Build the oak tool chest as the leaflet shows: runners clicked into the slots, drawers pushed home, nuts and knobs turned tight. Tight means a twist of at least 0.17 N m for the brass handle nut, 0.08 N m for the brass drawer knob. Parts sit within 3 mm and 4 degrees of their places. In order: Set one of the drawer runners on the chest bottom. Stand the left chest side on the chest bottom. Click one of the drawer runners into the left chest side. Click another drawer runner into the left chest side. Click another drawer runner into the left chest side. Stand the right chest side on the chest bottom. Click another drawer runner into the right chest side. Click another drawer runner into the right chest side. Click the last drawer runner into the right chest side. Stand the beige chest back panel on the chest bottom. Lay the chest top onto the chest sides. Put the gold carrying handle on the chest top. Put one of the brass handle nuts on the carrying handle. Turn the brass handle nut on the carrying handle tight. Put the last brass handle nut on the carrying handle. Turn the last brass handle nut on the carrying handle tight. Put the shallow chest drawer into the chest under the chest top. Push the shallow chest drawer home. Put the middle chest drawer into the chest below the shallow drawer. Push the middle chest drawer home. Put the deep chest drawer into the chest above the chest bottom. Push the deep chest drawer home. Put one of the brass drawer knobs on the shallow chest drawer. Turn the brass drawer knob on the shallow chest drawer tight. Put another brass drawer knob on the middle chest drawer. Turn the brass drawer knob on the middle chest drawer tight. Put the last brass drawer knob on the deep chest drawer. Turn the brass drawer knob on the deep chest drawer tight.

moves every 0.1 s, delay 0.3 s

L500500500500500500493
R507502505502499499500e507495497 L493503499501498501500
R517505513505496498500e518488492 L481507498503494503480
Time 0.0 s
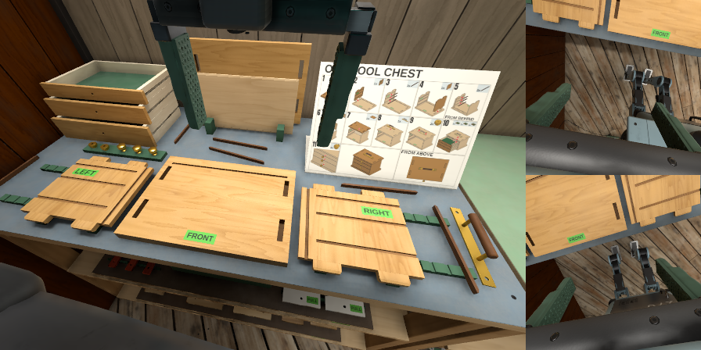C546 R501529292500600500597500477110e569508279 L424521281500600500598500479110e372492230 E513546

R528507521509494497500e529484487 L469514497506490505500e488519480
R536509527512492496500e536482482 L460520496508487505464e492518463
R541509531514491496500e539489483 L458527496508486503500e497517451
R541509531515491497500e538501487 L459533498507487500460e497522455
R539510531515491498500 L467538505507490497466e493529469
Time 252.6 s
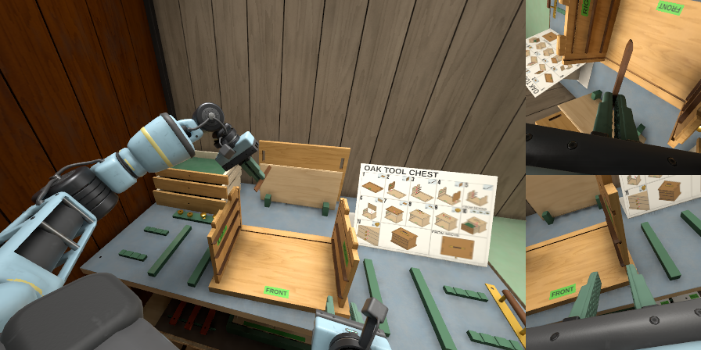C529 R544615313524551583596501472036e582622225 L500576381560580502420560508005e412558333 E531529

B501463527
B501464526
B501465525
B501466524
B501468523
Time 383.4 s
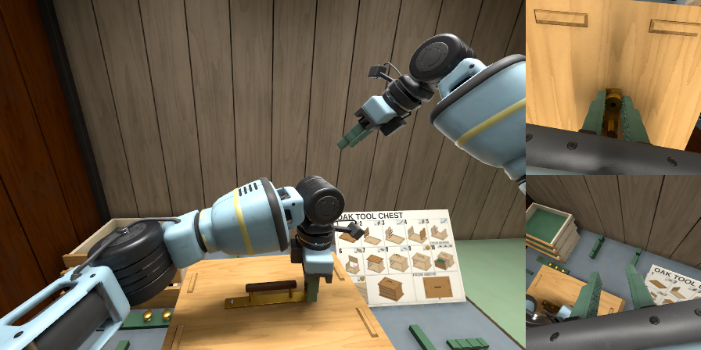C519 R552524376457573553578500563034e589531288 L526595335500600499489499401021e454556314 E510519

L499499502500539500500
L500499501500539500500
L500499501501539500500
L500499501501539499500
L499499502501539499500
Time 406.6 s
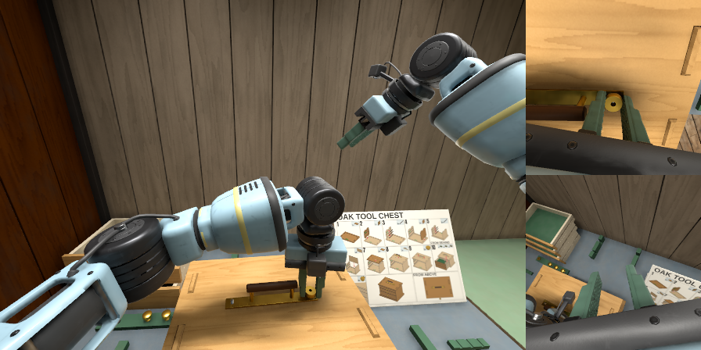C519 R552524376457573553578500563034e589531287 L526595335500600500600500492021e453554314 E510519

hold
hold
L500500500500501500511
hold
L499500500
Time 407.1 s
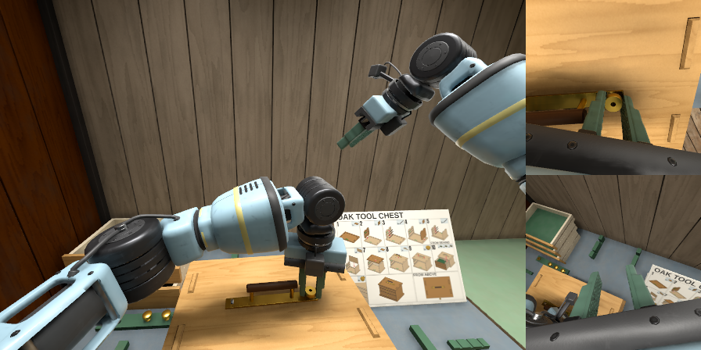C519 R552524376457573553578500563034e589531287 L526595335500600500598500483022e453554314 E510519

hold
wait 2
E509504
E532514
E563528
E587539
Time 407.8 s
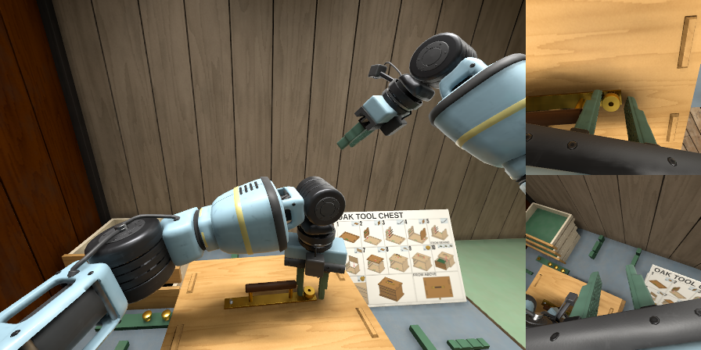C519 R552524376457573553578500563034e589531287 L526595335500600500598500482032e453554314 E510519

E593541
E576534
hold
hold
hold
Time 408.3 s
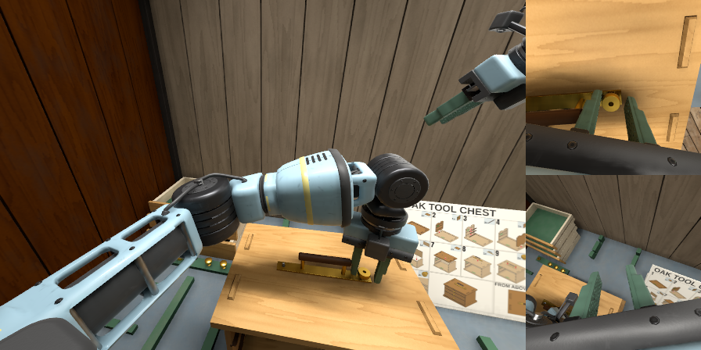C527 R596520353476573564594500535034e604528258 L559592323500600500588500452032e483551326 E528527

hold
hold
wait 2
L499487501500499500500
L499472502500499500503e500482499
L495459505500497500500e496468500
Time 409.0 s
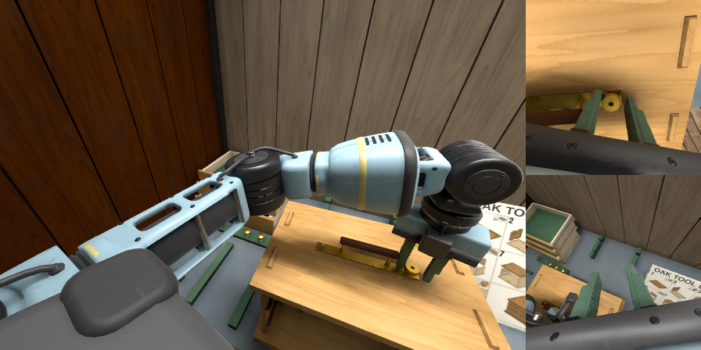C531 R615519337486573567598500520034e607526242 L573590313500600500579500439032e499549328 E537531

L490457508500494500500e490464502
L479463517500492499500e477466509
L468475525500492499503e465478517
L461486531500492499500e460491521
L459495532499493500500e459500521
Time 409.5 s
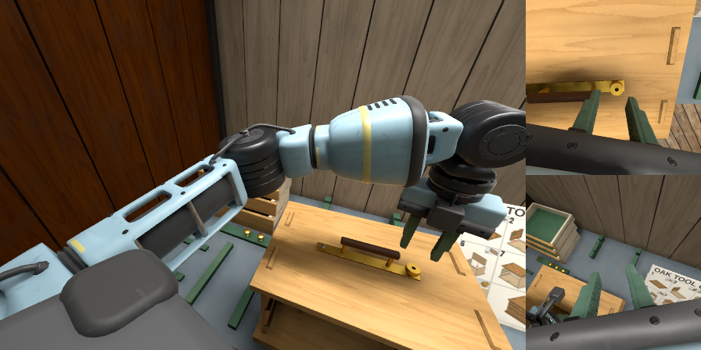C531 R615519337486573567598500520034e607526242 L571574315500600500582500443035e497537328 E537531

L459498532499494500500e458503518
L459502531500495500503e458505516
L459506531500496500500e457508514
L459510532500496500500e458510511
L460509532500495500500e458508508
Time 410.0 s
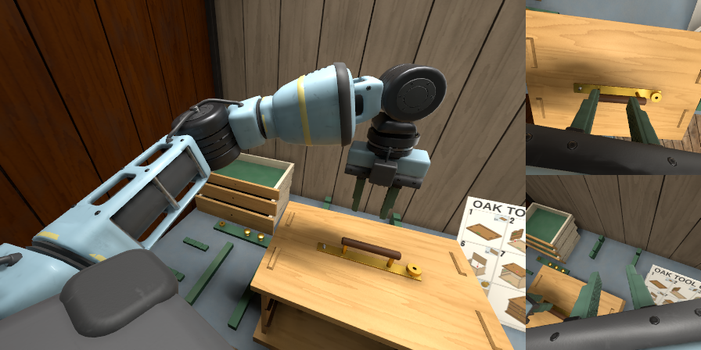C531 R615519337486573567598500520034e607526242 L551567330502600499589498455038e476532338 E537531

L460512531500495500500
L460517530500496500500
L461514531500496500503
L461517530500496500500
L462519530500496500500
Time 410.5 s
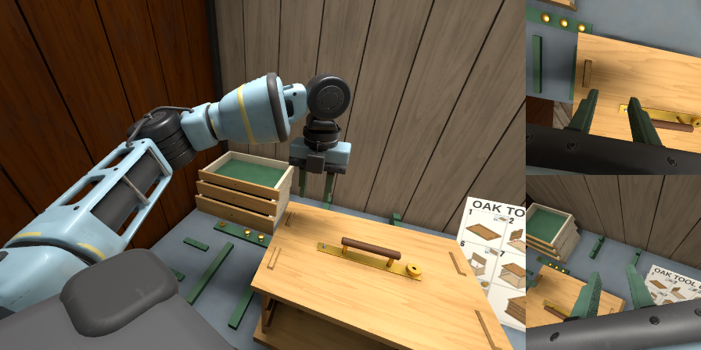C531 R615519337486573567598500520034e607527242 L528572347503600499593497463041e452537343 E537531

L462521529500496500500e467509496
L463521529500495500500e469507494
L463522529500495500500
L464524528500496500500
L464528528500496500500
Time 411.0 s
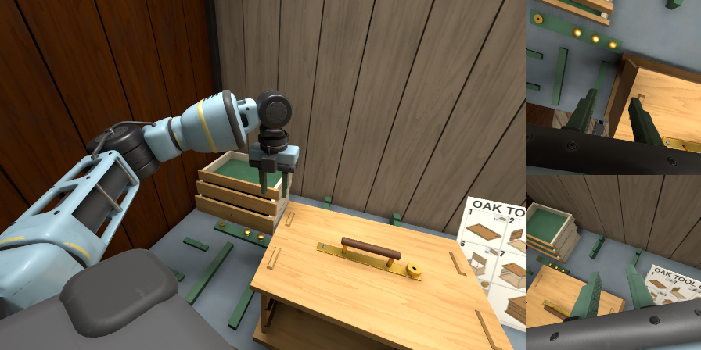C531 R615519337486573567598500520034e607526242 L506582363503600499595497470044e432544342 E537531

L465527528500496500500
L466528527500496500500
L466530526500495499500
L468531526500495499500
L469533525500495500500e491506496
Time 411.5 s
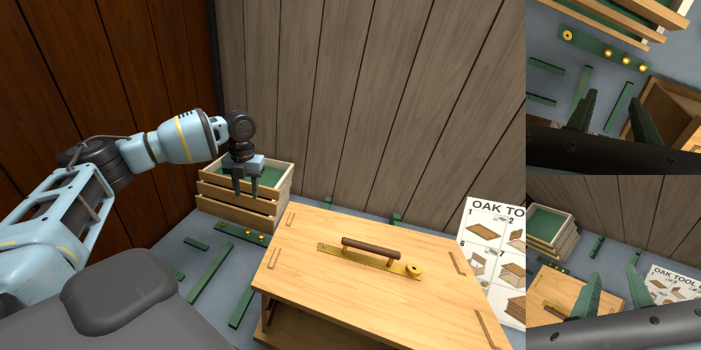C531 R615519338486573567598500520034e607526242 L486596379504600499597496478044e419550339 E537531

L471536523500495500500
L474539521500494499500
L480543518500493499500
L486545513500493500500
L494540507501495500500
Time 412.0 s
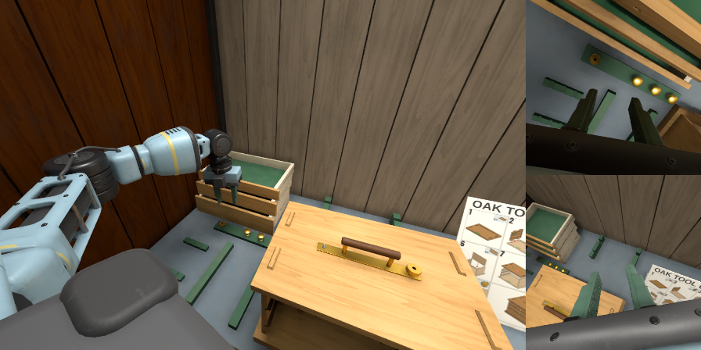C531 R615519337486573567598500520034e607526242 L468614392505600499599495487044e413555336 E537531

L499530502
L501516500
L500505499500500500500
L500500500
hold
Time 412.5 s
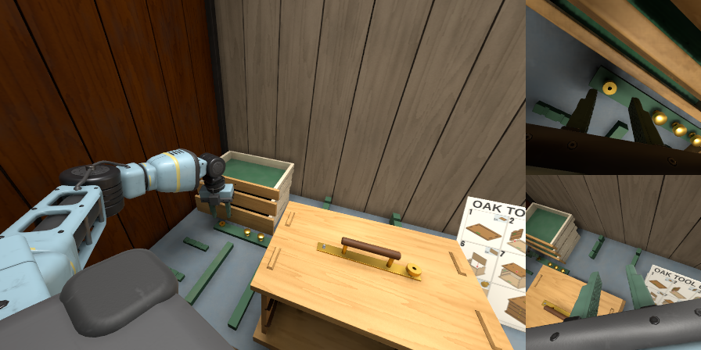C531 R615519337487573567598500520034e607526242 L461635398505600500600495496044e415562336 E537531

hold
L499504500
L498509500500500500496
L498514501
L498516501500500500494
L499514500e504502501
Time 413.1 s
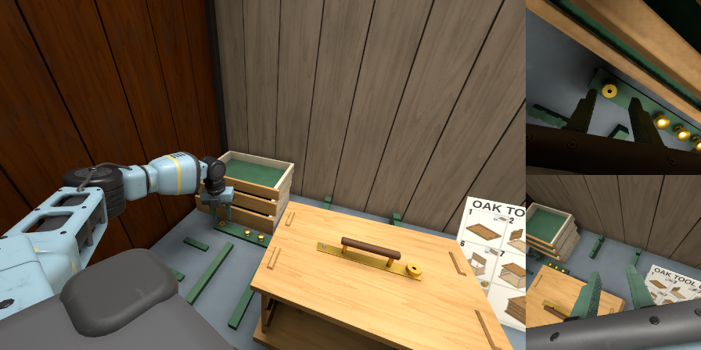C531 R615519337486573567598500520034e607526242 L461637398505600500600495496044e416563337 E537531

L500510500
hold
hold
hold
hold
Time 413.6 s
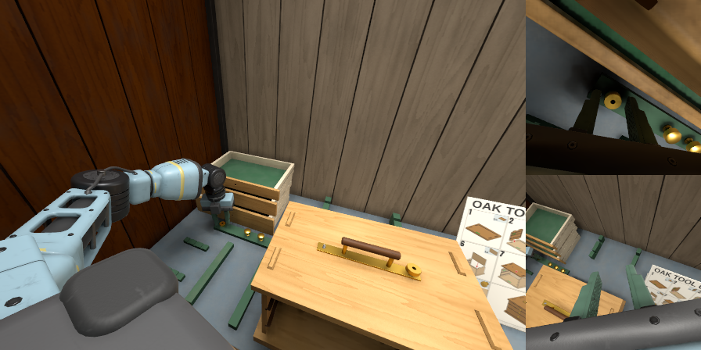C531 R615519338487573567598500520034e607526242 L461644398505600500600495496034e418565337 E537531

L500501500
L500504500
L500505500
L500505500
L500505500
L500500500
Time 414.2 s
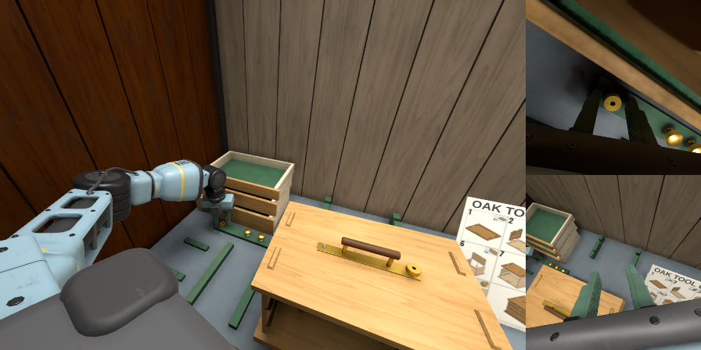C531 R615519338486573567598500520034e607526242 L461645398505600500600495496034e418566337 E537531

hold
hold
hold
hold
hold
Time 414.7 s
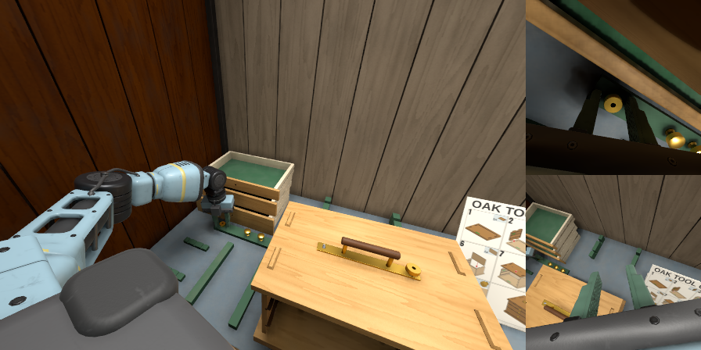C531 R615519338486573567598500520034e607527242 L460646398505600500600495496034e418566337 E537531

L500499500
L500498500500501500466
L500498500
hold
hold
hold
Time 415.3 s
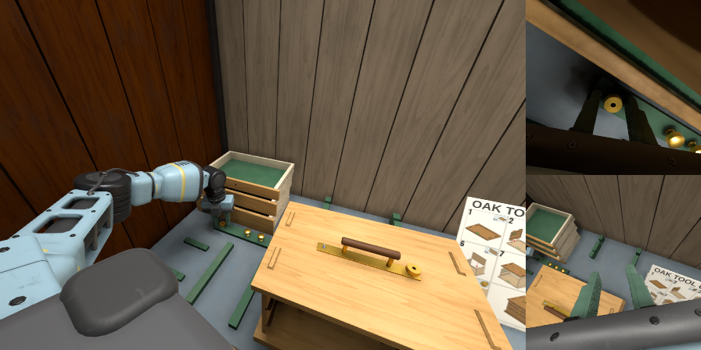C531 R615519338486573567598500520034e607526242 L460646398505600500600495496032e418566337 E537531

hold
L500487499
L501472499499499500500
L504461495499498500500
L509456490500498500500
L516456484500498501500
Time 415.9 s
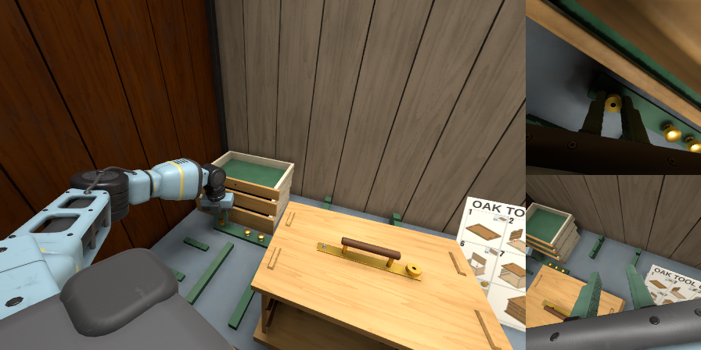C531 R615519338486573567598500520034e607526242 L460642398505600500600495496021e417565337 E537531

L521459479500498501500
L524463476500498501500
L526465474499498500500e501487501
L527467472499498500500
L528468472499498501500
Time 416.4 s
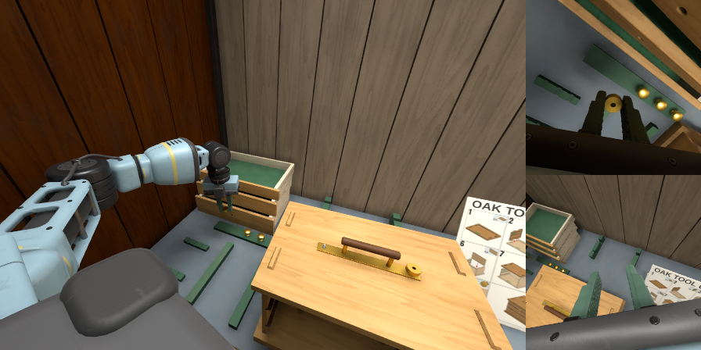C531 R615519338486573567598500520034e607526242 L468619390504600500600496500021e412558336 E537531

L529470472
L530470472500499500500
L529471470500498500500
L530472469
L530473470499499501500e520488507
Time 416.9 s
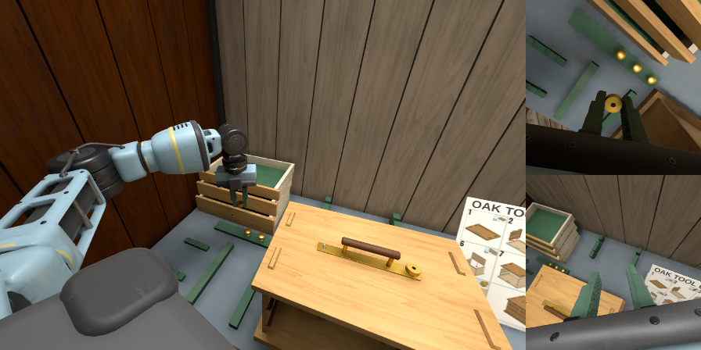C531 R615519338486573567598500520034e607527242 L484602376503600500600497503021e415552338 E537531

L531474470499498501500e523486507
L531475470
L531475469500499500500
L532476468500498500500
L532478468
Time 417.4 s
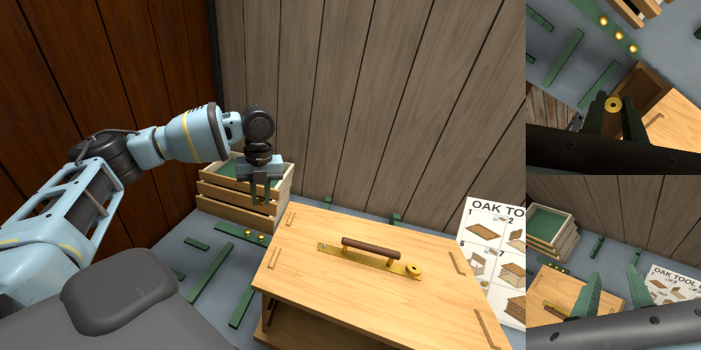C531 R615519338486573567598500520034e607527242 L501587359503600499600497507021e425547341 E537531

L533479468500498501500
L533481468e536485501
L534484467499498500500e536483498
L533490467499497500500
L530504470500497500500
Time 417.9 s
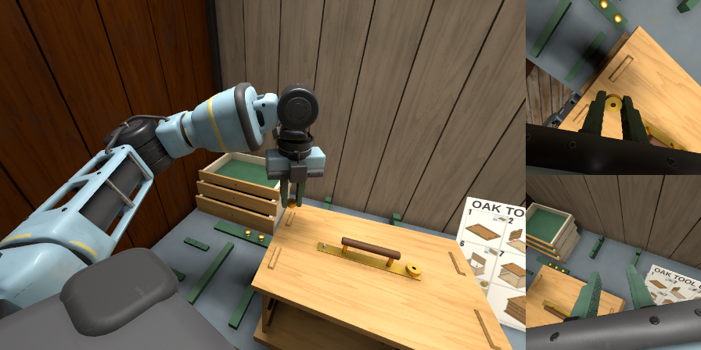C531 R615519338487573567598500520034e607527242 L519574342502600500600498510021e442541344 E537531

L524521476500497501500
L514527487
L504525496500499500500
L500516499
L499506500
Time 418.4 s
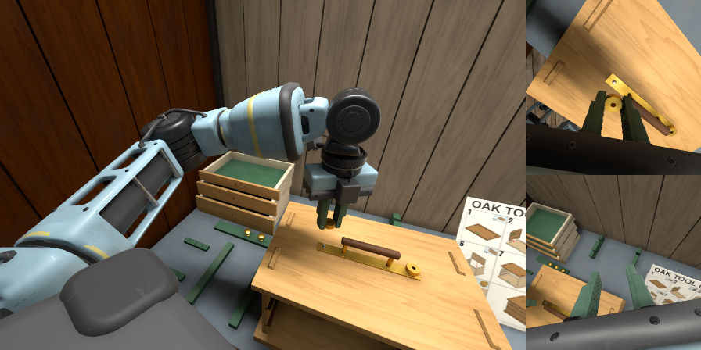C531 R615519338486573567598500520034e607527242 L535576327500600500599500515021e461537343 E537531

hold
hold
L500505503499500500500
L499511505
L499513504
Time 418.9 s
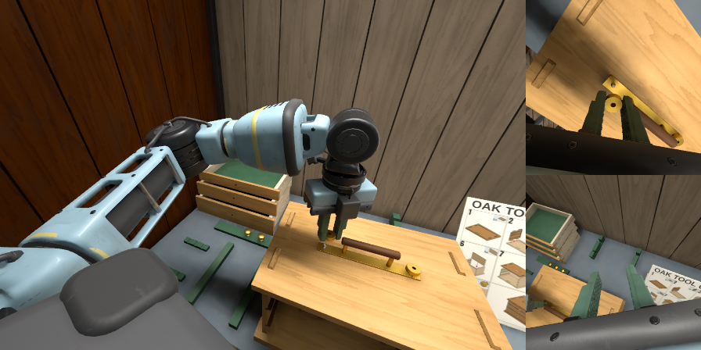C531 R615519338486573567598500520034e607527242 L536582327500600500599500515021e462540343 E537531

L499511502
L499506500
L500502500
hold
hold
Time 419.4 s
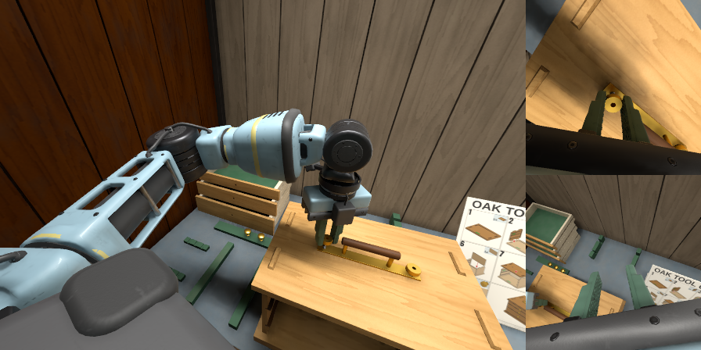C531 R615519338486573567598500520034e607527242 L535587328500600499599500515021e461543343 E537531

hold
L501501499
L501502499
L501502500
L501502500
L500503500
L500503500
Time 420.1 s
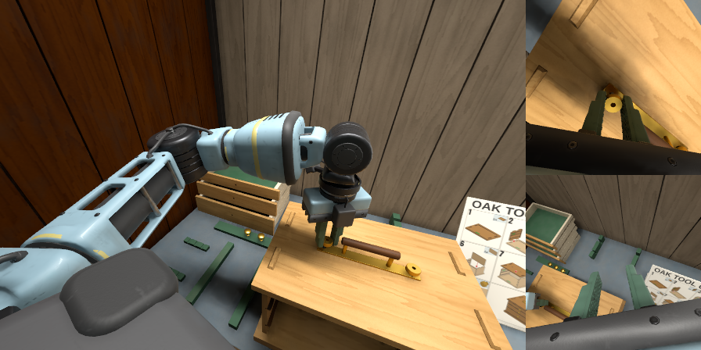C531 R615519338486573567598500520034e607527242 L535588328500600499599500515021e461544344 E537531

hold
L500501500
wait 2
L500501500500509500500
L500501500501525499500
L500500500501536499500
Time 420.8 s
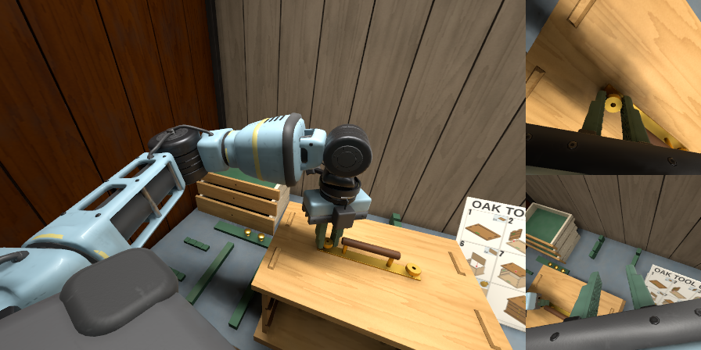C531 R615519338486573567598500520034e607527242 L536589328500600499599500515021e461544344 E537531

L500500500500539500500
L500500500500539500500
L500500500500539500500
L500500500500539500500
L500501500500540499500
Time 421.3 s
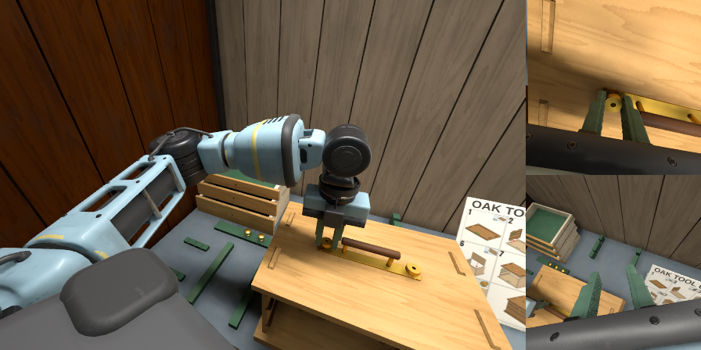C531 R615519338486573567598500520034e607527242 L536589328501600499593499462021e461546344 E537531

L500501500501540499500
L500500500501539500500
L500500500500539500500
L500500500500539500500
L500501500501539499500
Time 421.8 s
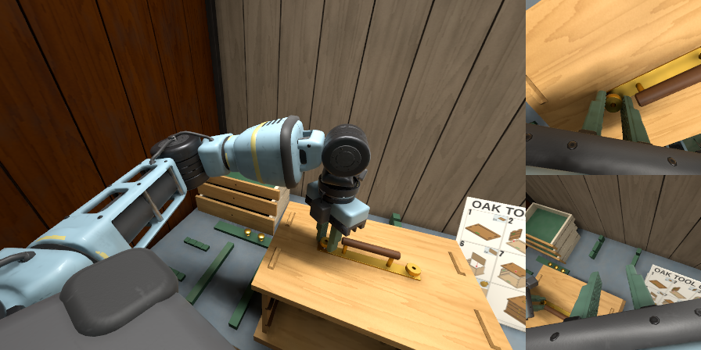C531 R615519338487573567598500520034e607527242 L536589328501600499543499409021e461548344 E537531

L500501500501539499500
L500501500500539500500
L501501500500539500500
L501501500500539500500
L501500501501540499500
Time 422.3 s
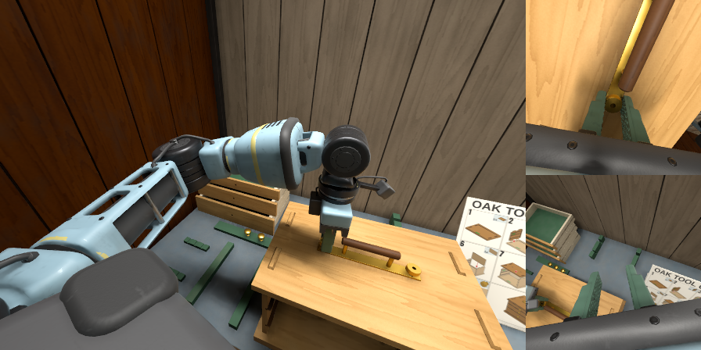C531 R615519338486573567598500520034e607527242 L535589328501600499470499404022e462550344 E537531

L500501501501540499500
L500501501501539499500
L501501501500539499500
L501501501500539499500
L501501501501539499500
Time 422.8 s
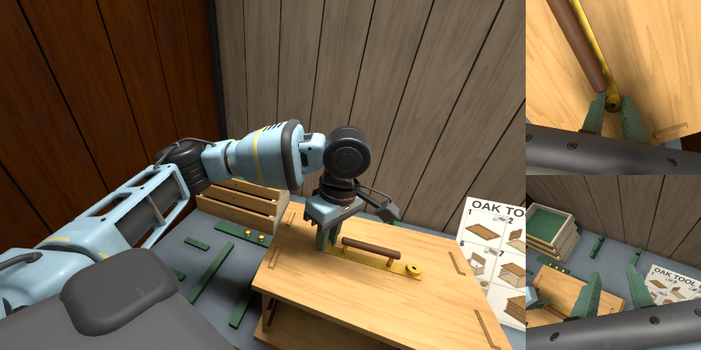C531 R615519338487573567598500520034e607527242 L535590328499600499413499450021e462551344 E537531

L501501501501539499500
L501501501501539499500
L501501501500540499500
L501501500500540499500
L501500500500539499500
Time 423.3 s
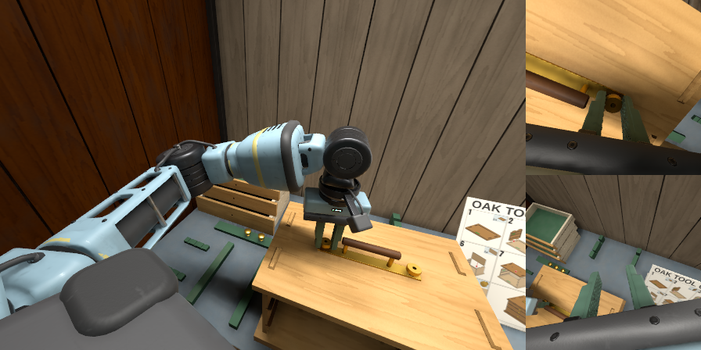C531 R615519338487573567598500520034e607527242 L535590327499600499402499521021e463553344 E537531

L501500500500539499500
L501501500500539499500
L501501500500540499500
L502500500500534499500
L502500499500518499500
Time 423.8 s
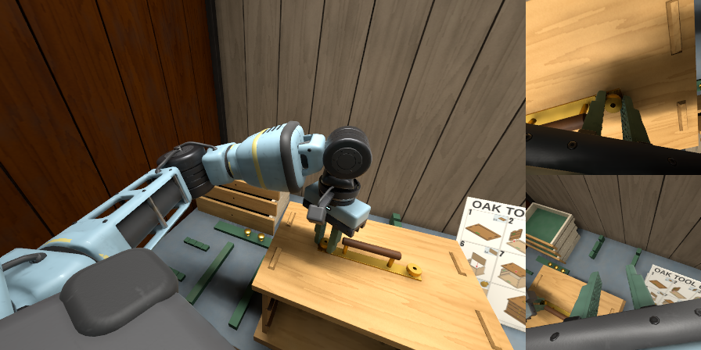C531 R615519338486573567598500520034e607527242 L535590327498600499443500582021e463554343 E537531

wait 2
L500500500500500500500
L500499500
L501497499500500499500e498493501
Le498490501
L500500500500500500500e501503500
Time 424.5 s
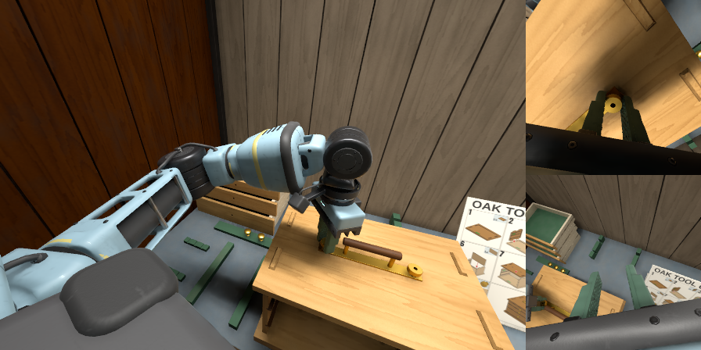C531 R615519338487573567598500520034e607527242 L535590328499600500478500598021e463554343 E537531

hold
hold
hold
hold
hold
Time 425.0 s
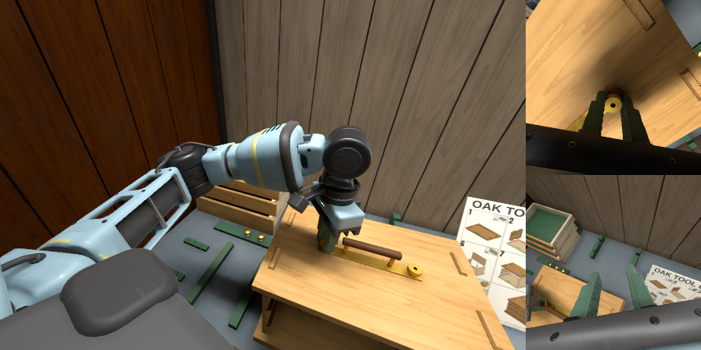C531 R615519338487573567598500520034e607526242 L535589327499600500478500598021e463554343 E537531

L501500499500500499511
hold
L500500500
hold
L500498500500493500500e499493500
L500492500500471500500e497484500
L500488500499451499500e497484500
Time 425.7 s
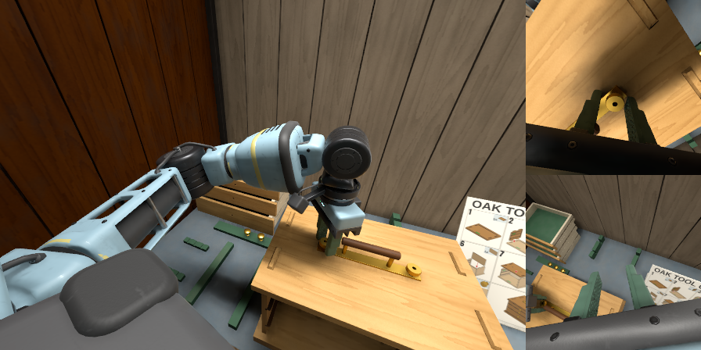C531 R615519338486573567598500520034e607526242 L535589327500600500478500598032e463554343 E537531

L500493500499444499500e498492500
L500499500499443500500e500497500
L500499500500443501500
L499500500500443501500
L500500500500442500500
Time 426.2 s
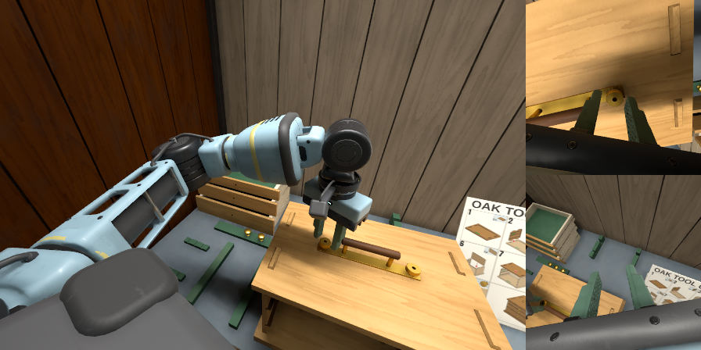C531 R615519338486573567598500520034e607527242 L535586328501600499426501567032e462549344 E537531

L500500500499442500500e499497500
L500500500499442500500
L499500500499442501500
L499501500499443501500
L500500500500443501500e500495500
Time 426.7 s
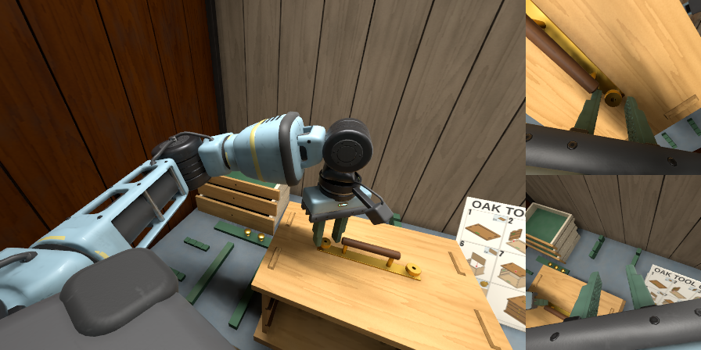C531 R615519338486573567598500520034e607527242 L535586327500600500406500466032e462548344 E537531

L500500500500443501500
L500499500500443500500
L500500500499442500500
L500500500499442500500e498495500
L500500499499443501500
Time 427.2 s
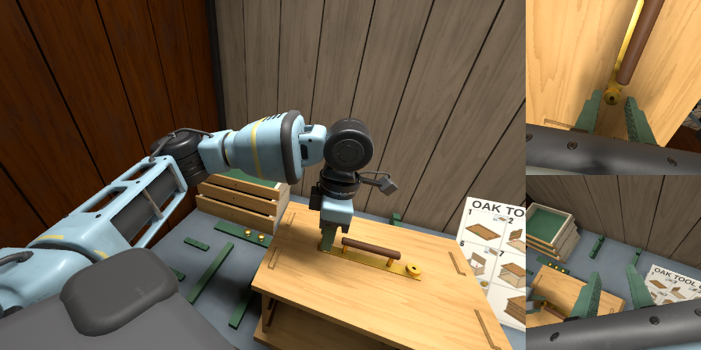C531 R615519338486573567598500520034e607527242 L535586327499600500486500401032e462546344 E537531

L500500500500443501500
L500500500500442500500
L500500500500442500500e497495500
L500500500499442500500
L500502500499443500500
